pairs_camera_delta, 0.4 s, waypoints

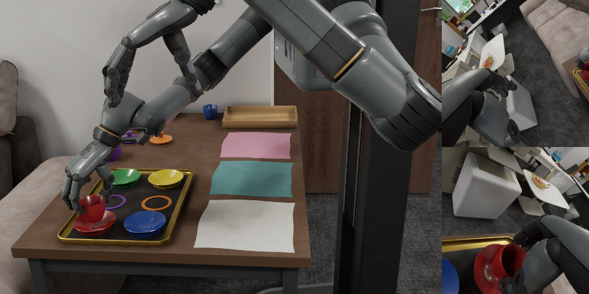R -286 122 1084, 0 90 43, -78 26 -56, 48, tips 17 13 123, 26 78 125, 6 77 125, -13 42 57. L -95 -83 724, 4 92 38, 100 -7 7, 96, tips 17 13 122, 29 -106 123, 6 -107 125, -18 -107 121. Base. Camera 584, -4 -92 -38

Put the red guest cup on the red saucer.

R: position x=+1 y=+9 z=+4 grip=-14 thumb thumb_x=+1 thumb_y=+10 thumb_z=-1 index index_x=-1 index_y=-5 index_z=+0 middle middle_x=+0 middle_y=-7 middle_z=-1 ring ring_x=+0 ring_y=-1 ring_z=+0 | L: position x=-1 y=+0 z=+1 | base forward=+0 left=+0 turn_left=+0.0
